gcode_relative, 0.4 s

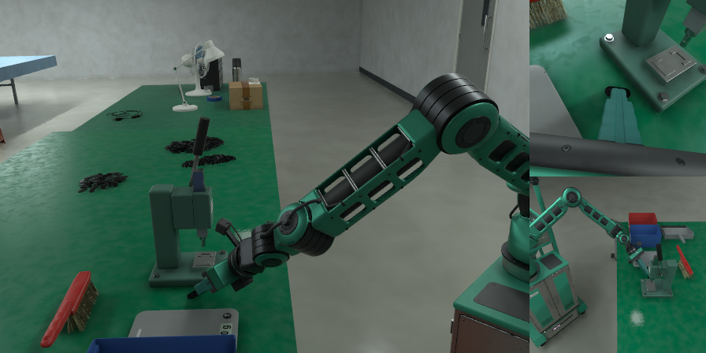R 804 518 28, 76 6 -65, 7 -100 0, 0. Camera 23 1094 629, 66 -67 -33, -72 -70 -2

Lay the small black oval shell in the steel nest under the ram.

G91 G1 X9.0 Y0.5 Z0.0 A-0.1 B1.2 C0.0 S0.0
